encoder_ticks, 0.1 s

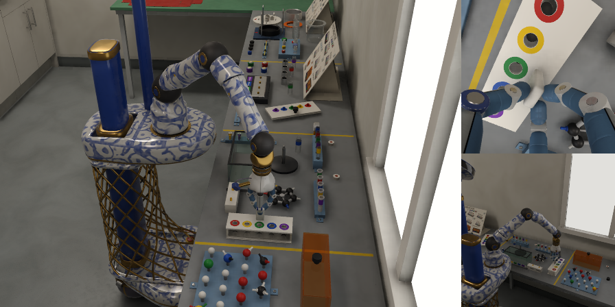R joints 38 47 -8 87 8 47 -139, 442 -363 97, -1 0 -100, 1 100 0, 13, tips 0 -18 146, 11 7 146, -11 7 146. Torso joints 583. Base. Camera 520 -1665 1173, -11 83 -55, 99 12 -1
2481,2583,1956,3041,2140,2579,468,13,0,-18,146,11,7,146,-11,7,146,583,0,0,2048

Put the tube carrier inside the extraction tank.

2481,2581,1956,3041,2140,2581,468,0,0,0,138,-3,-3,136,3,-3,136,583,0,0,2048
